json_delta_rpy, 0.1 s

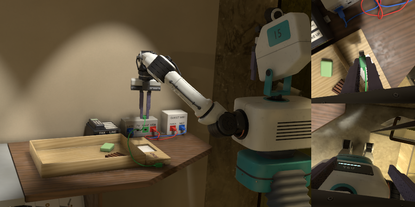R 215 -50 359, 0 0 -100, 0 -100 0, 128. L 449 411 151, -1 0 -100, -27 -96 0, 15. Base. Camera -1368 1054 642, 91 -35 -22, -35 -94 4

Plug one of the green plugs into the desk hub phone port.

{"left": {"position": {"x": 14.6, "y": -20.9, "z": 0.8}, "rotation": {"roll": 0.2, "pitch": 0.0, "yaw": 1.0}, "grip": 0.00}}
